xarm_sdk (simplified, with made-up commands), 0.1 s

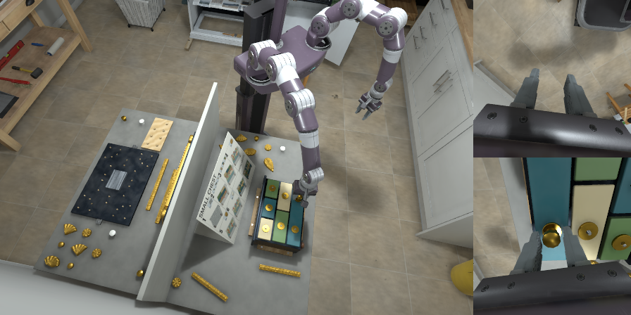R 554 -335 134, 1 -1 -100, -66 -75 0, 36. L 422 254 151, 0 0 -100, -99 10 0, 41. Base. Camera 703 -849 1255, -37 32 -87, 61 79 3
right.set_servo_cartesian([553.7, -334.6, 134.0, -179.8, -0.7, -41.1])
right.set_gripper_position(323)
left.set_servo_cartesian([422.3, 253.8, 150.9, 179.9, -0.1, -95.9])
left.set_gripper_position(372)
base.move(0.0, 0.0, 0.0)

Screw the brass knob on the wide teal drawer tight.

right.set_servo_cartesian([553.9, -333.9, 133.9, -179.8, -0.6, -41.1])
right.set_gripper_position(0)
base.move(0.2, 0.0, 0.0)
